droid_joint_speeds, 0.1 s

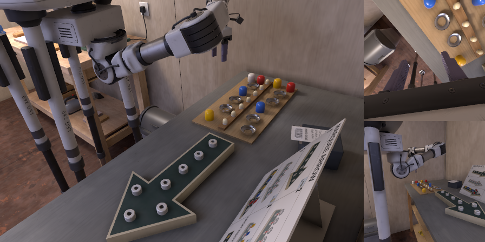R joints 4 111 -79 112 -67 92 -125, 482 361 205, 0 0 -100, 82 -57 0, 64. Torso joints 611. Base. Camera 881 -608 597, -44 70 -56, 87 49 -7

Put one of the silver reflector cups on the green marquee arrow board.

[0.00, 0.00, 0.00, 0.00, 0.00, 0.00, 0.00, 0.42, 0.000, 0.090, 0.055, 0.10]
